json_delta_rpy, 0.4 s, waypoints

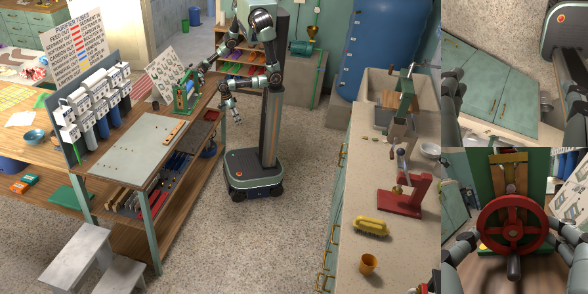R 433 -193 65, 41 90 -14, 91 -42 -1, 82, tips 0 -53 145, 12 47 146, -12 46 146. L 223 312 77, -36 17 -92, -5 -99 -16, 126, tips 0 75 145, 12 -74 147, -12 -74 147. Base. Camera 653 2096 1293, -14 -77 -62, -98 18 -1

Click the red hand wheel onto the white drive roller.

{"right": {"position": {"x": -4.9, "y": -9.5, "z": 1.2}, "rotation": {"roll": 0.1, "pitch": 0.0, "yaw": 0.4}, "grip": 0.53, "thumb": {"thumb_x": 0.0, "thumb_y": 35.4, "thumb_z": -4.6}, "index": {"index_x": 0.0, "index_y": -27.9, "index_z": -3.7}, "middle": {"middle_x": 0.0, "middle_y": -27.5, "middle_z": -3.8}}, "left": {"position": {"x": 0.3, "y": 1.1, "z": -0.5}}, "base": {"forward": 0.2, "left": 0.5, "turn_left": 0.0}}
